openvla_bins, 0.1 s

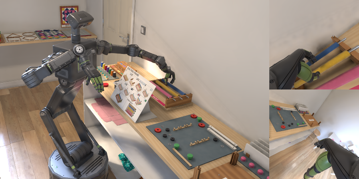R -233 -18 1564, -6 90 44, 81 30 -50, 96, tips 15 -12 123, 21 106 124, 4 106 125, -13 107 122, -28 104 102. L 283 -57 2205, -6 90 44, -87 16 -46, 34, tips 15 -22 124, 24 -71 125, 6 -71 126, -10 -40 66, -21 -39 59. Base. Camera 1857, 6 -90 -44

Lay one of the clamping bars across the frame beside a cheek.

128 128 128 128 128 128 255 128 128 128 128 128 128 128 128 128 128 128 128 128 128 128 129 128 128 128 128 128 91 128 128 128 128 128 128 128 128 128 128 128 128 128 128 128 128 128 128
